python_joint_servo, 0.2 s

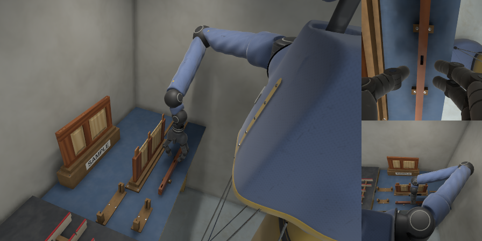R joints 82 48 -126 128 -58 -28 -15, 453 -253 111, -1 0 -100, -100 3 1, 40, tips 0 -32 177, 15 30 178, -15 30 178. Torso joints 927. Base. Camera 246 601 972, 19 -80 -58, -95 -30 11
arm.servo_j([1.433, 0.831, -2.192, 2.232, -1.020, -0.494, -0.255])
arm.gripper.move(0.040)
arm.move_thumb(0.000, -0.032, 0.177)
arm.move_index(0.015, 0.030, 0.178)
arm.move_middle(-0.015, 0.030, 0.178)
torso.move(0.927)
base.move(0.000, 0.000, 0.000)

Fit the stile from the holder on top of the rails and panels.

arm.servo_j([1.424, 0.824, -2.192, 2.224, -1.015, -0.499, -0.256])
arm.move_middle(-0.015, 0.031, 0.178)
